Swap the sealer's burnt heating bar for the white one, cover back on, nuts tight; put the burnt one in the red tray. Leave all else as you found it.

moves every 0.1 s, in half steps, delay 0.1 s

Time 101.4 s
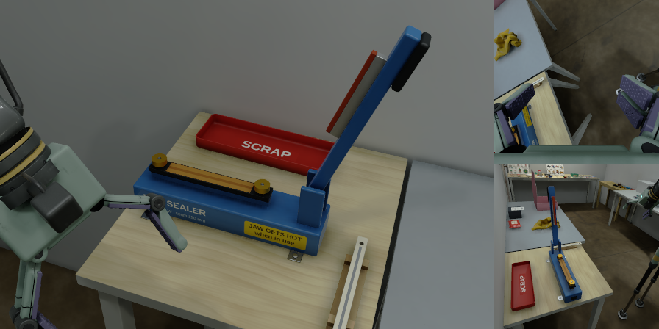C539 R480608324553582481432529432120e391601391

hold
B504498500
B516493500
B531486500
B543480500
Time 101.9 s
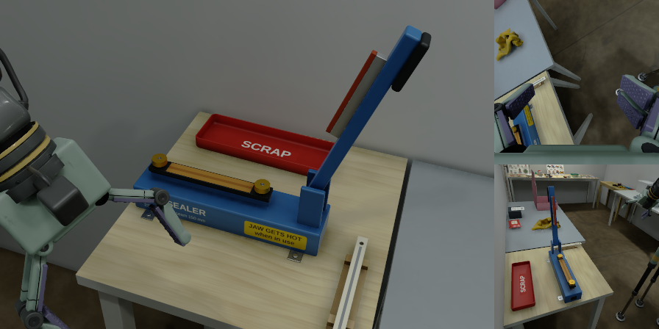C539 R483608329554582482432529433120e394601397

B549477500
B549477501
B542481501
B530486500
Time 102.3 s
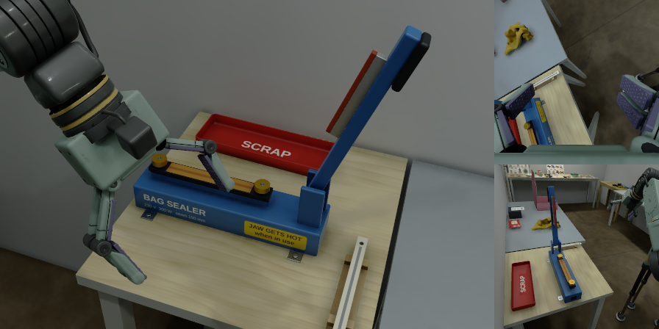C539 R493609350553582481432529432120e403601417

B514493500
hold
hold
hold
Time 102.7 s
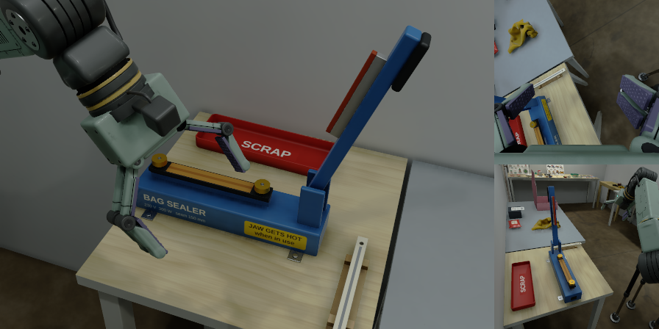C539 R495608353554582481432529432120e405601420

hold
hold
hold
R496506517509500509460
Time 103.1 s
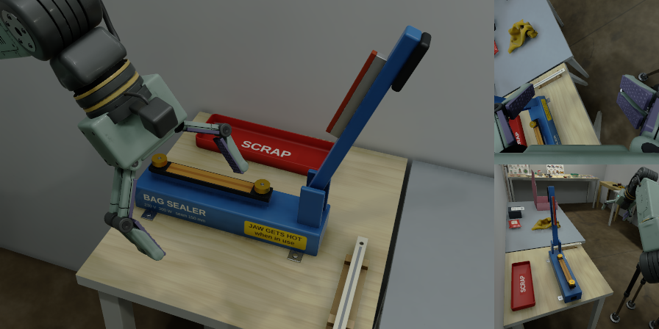C539 R495608353554582481432529432120e405601420

R490512535515500518460
R485516553523498523460
R480522567526496526460
R479526578530496526460
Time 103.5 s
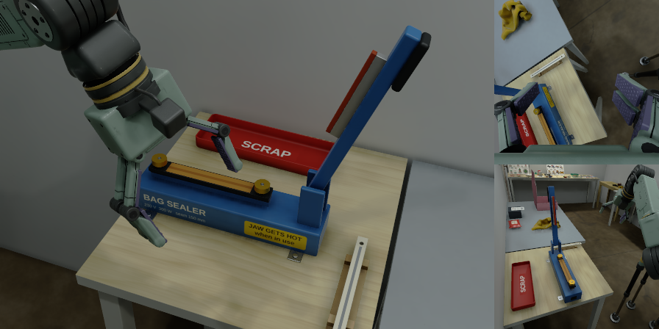C539 R492612363540591495429528436102e404595418

R479526583530496526460
R477526584528498522460
R476528583525500517461
R477528582519502511500e454498492
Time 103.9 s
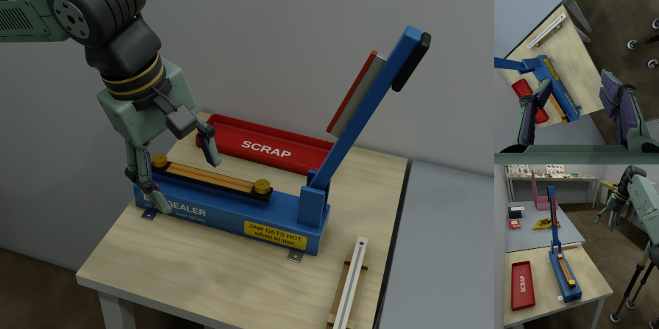C539 R487617380525596513425528441065e400592417

R479528583513504506500e444502490
R479528583511506505500
R479530583508506506500
R480532581508506506500e451512490
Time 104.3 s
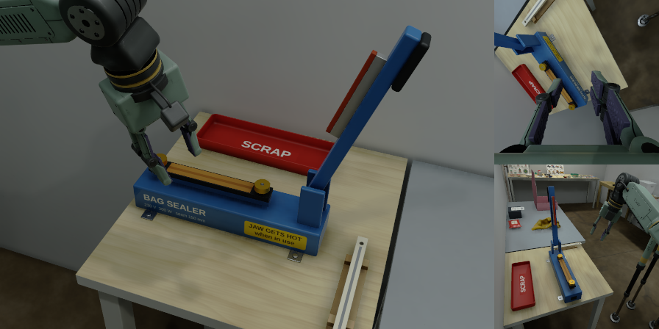C539 R483624398521596520421529446045e390596416

R478530580507506505500e450502484
R478530580508506503500
R479532578507506505500
R479536578505506506500
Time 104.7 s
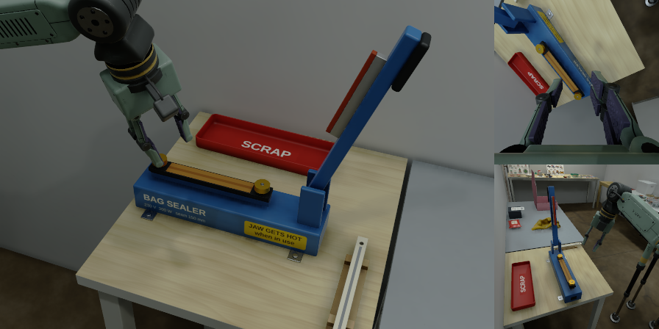C539 R478630415519595523418528451045e381599414

R480536577501506506500
R480538577494506505500
R480540574488506506500
R481546569481508509500
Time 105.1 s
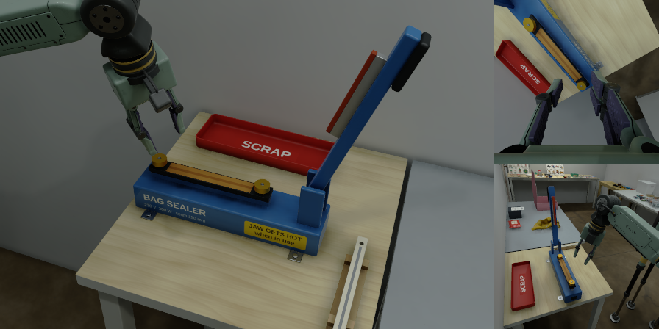C539 R474638431516597518414523454045e378606414

R481548562479506512500
R486546548480506515500
R490542535484506516500e529498511
R495532518490506515500e525482506
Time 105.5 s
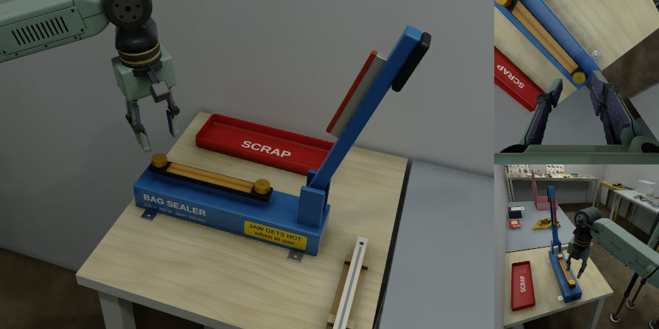C539 R471648442507600503411507456045e382609417

R496522509495504514500e522476503
R498512503499502509500e512484501
hold
hold
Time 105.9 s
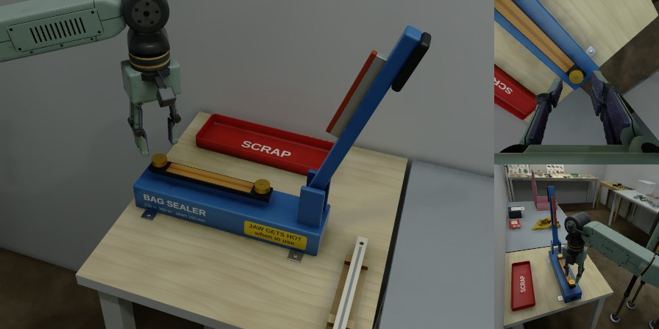C539 R470652443500600500409500458045e385606417

hold
hold
R502508501500500500493
R502518501
R502528501
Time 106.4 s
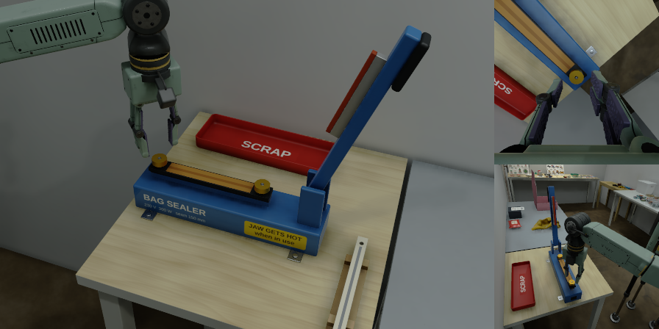C539 R470653443500600500409500458039e385607417

R500530500
R500532500
R500528500500502500500
R500520500
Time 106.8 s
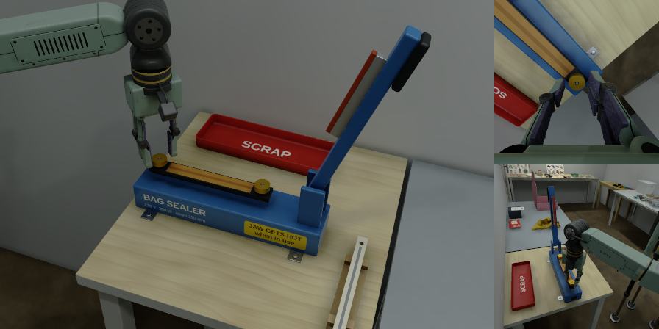C539 R470659443500600500409500458038e384610418

R500514500500500500482
hold
hold
hold
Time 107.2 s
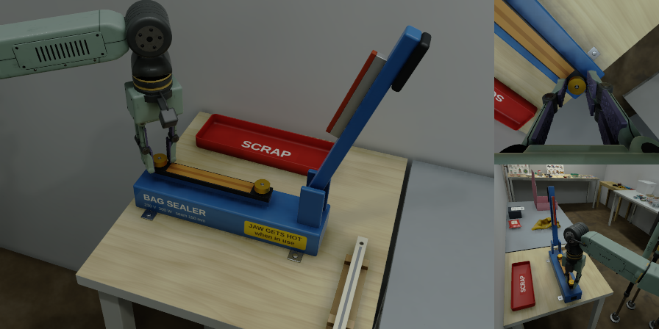C539 R470661443500600500409500458027e384611418

hold
R502500501500458500490
R500500500500416500500
R500498500500394500500
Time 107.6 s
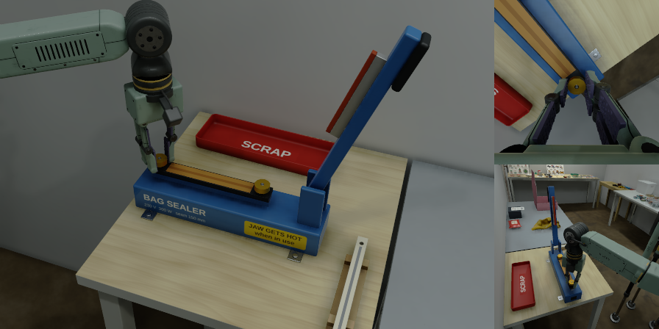C539 R470661443500600500425500434026e384610417

R500498500500396500500
R500498500500396500500
R500498500500392500500
R500498500500396500500
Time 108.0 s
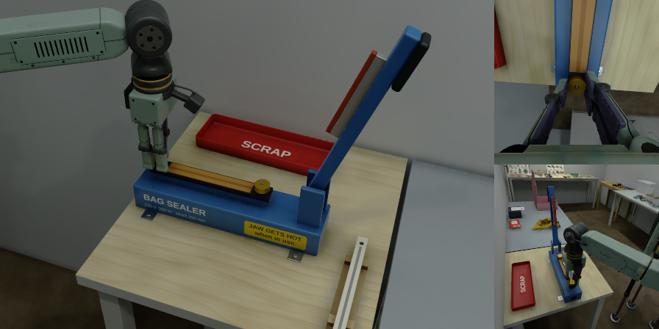C539 R470661443500600500492500400026e384606417

R500498500500394500500
R500498500500396500500e500488497
R502498501500394500500
R502498501500394500500
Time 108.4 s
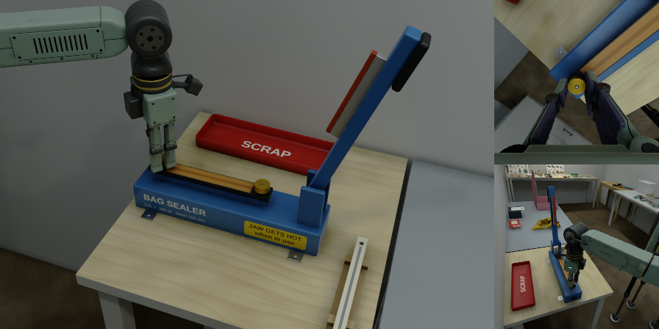C539 R470661443500600500563500423026e384603416

R502498501500396500500
R502498501500394500500
R502498501501396498500
R502498501501392498500
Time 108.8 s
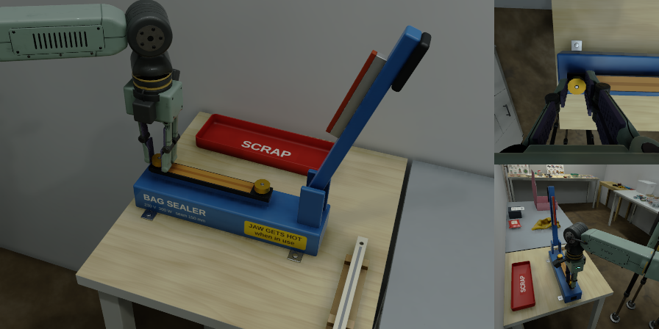C539 R470661443500600500599500487026e384598415

R502498501500394500500
R502498501500394500500e503482495
R502498501500394500500e499504502
R502498501500394500500
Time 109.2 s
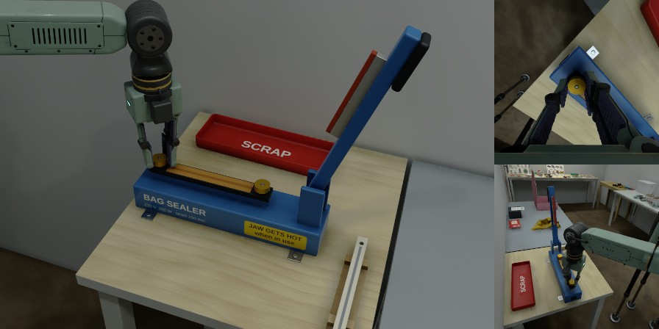C539 R470661443500600500580500559026e385595414

R502498501500394500500
R502498501500394500500e505480493
R502498501500402500500
R502498501500436500500
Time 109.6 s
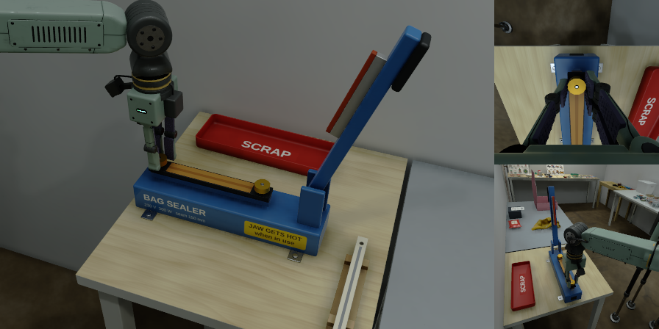C539 R470661443500600500518500598026e385591413

R502498501500474500510
R502498501500494500500
R502498501500498500500
hold
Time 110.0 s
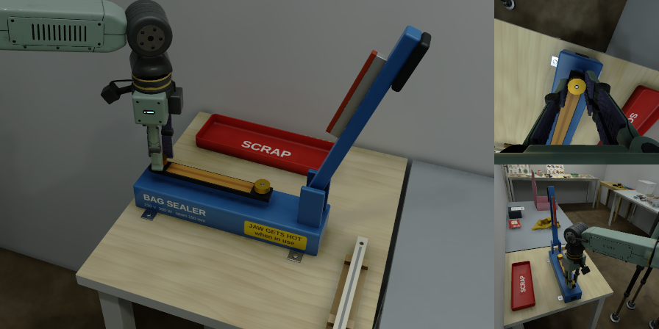C539 R470661443500600500506500600026e386590412

hold
hold
hold
hold
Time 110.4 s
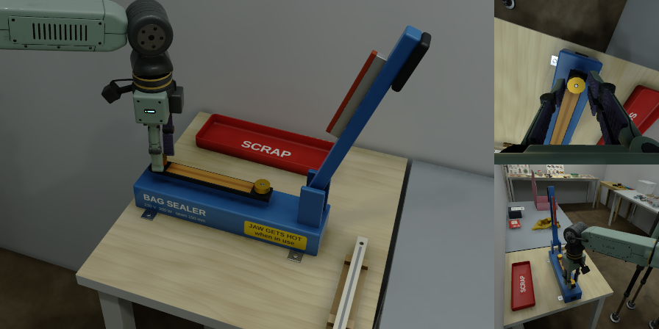C539 R470661443500600500506500600036e386590412

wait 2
R500500500500546500500
R500500500500592500500
R500500500500612500500
R499500502502612501500
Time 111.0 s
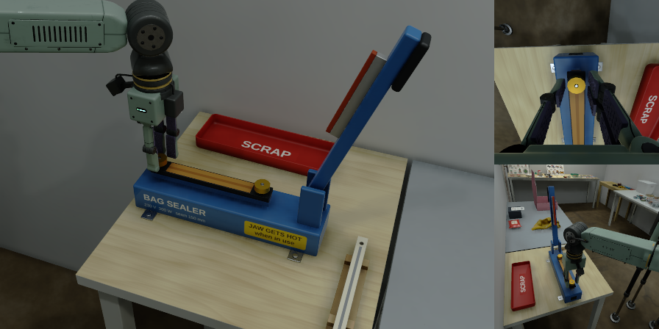C539 R470661443500600500555500583036e385594414

R500502500500612500500
R500502500500614500500
R500500500500612500500
R500500500501612498500
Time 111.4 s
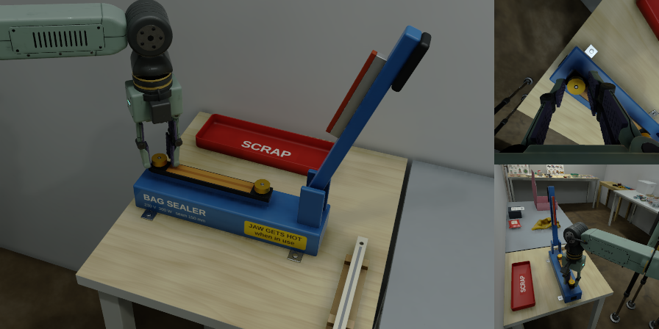C539 R470661443500600500599500517036e384599415

R500500500500612500500
R500500500500616500500
R500500500500614500500e498528506
R500502500500612500500
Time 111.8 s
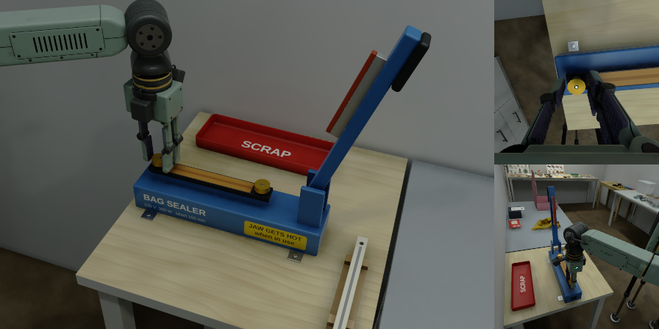C539 R470661443500600500580499440036e384604416

R500502500500614500500
R500500500500614500500
R500500500500614500500
R500500500502614501500
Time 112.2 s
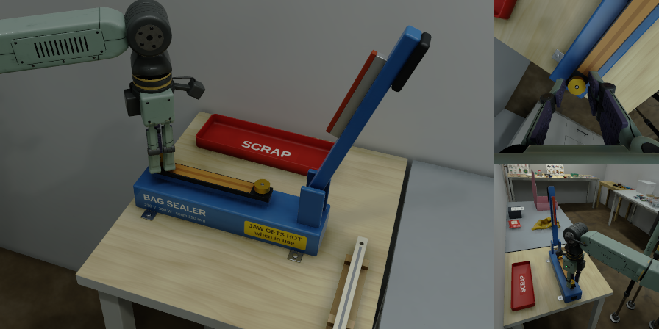C539 R470661443500600499509499400036e384608417

R500500500500612500500
R501500498500612500500
R500500500500614500500
R500500500500612500500
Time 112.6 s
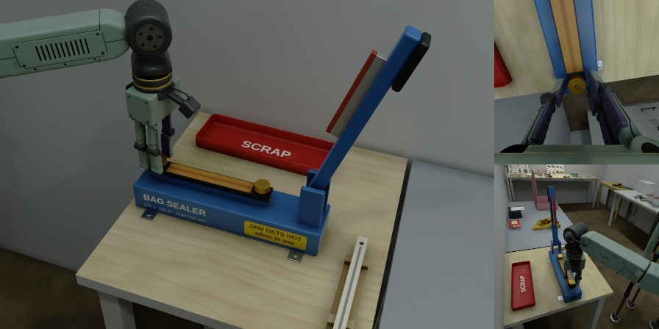C539 R470661443500600500434500425036e384611418

R500500500500614500500
R500502500500612500500
R500502500500614500500e500522503
R500500500500614500500
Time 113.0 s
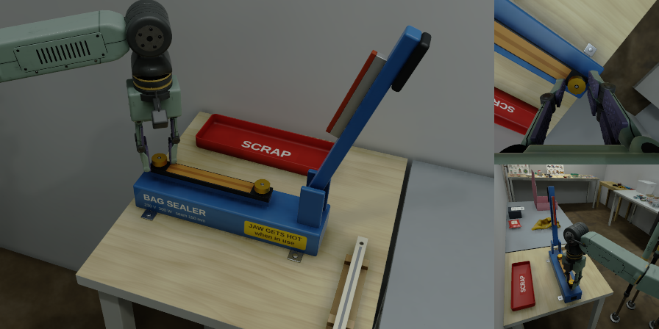C539 R470661443500600500400500498036e385614418

R500500500500612500500e500502500
R501500498500616500500e500478497
R500500500500612500500
R500500500500604500483
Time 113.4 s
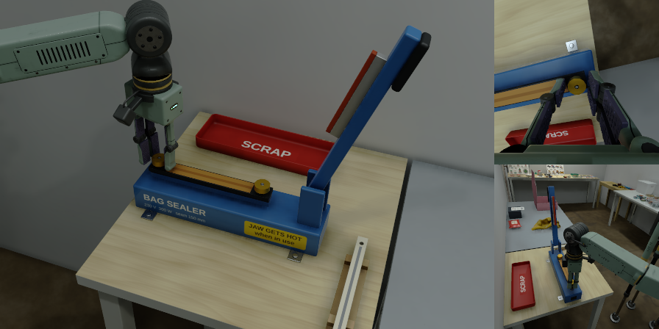C539 R470661443500600500430500572036e384613418

R500500500500568500500
R500500500500528500500
R500500500500506500500
hold
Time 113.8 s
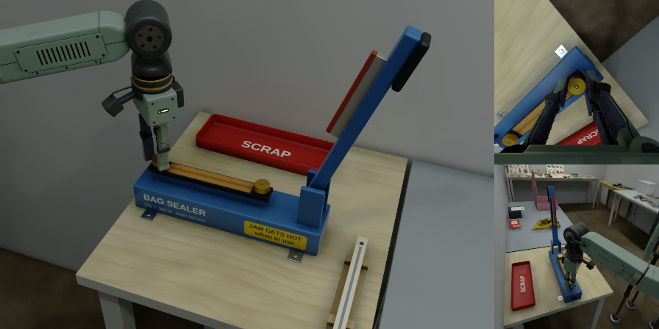C539 R470661443500600500455500590026e385614418

hold
hold
R500500500500500500490
hold
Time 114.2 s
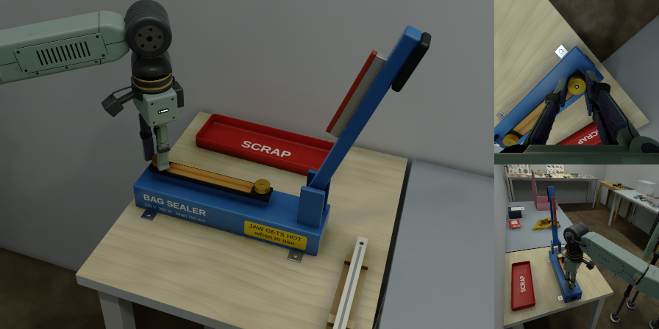C539 R470661443500600500455500590026e385614418

hold
R500500500500454500500
R500500500500408500500
R500500500500388500500
